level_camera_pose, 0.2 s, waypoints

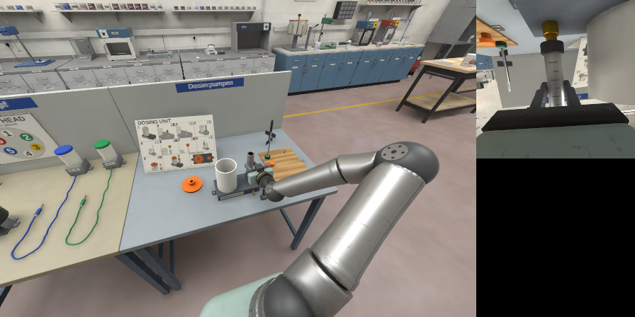R 61 566 598, -34 25 91, -94 0 -35, 32. Base. Head -17 41. Camera 1570, 0 66 75, 100 0 0
R515641399466525591406500465032 B500500500 E500500

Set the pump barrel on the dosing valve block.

R515644399466525591406500465022
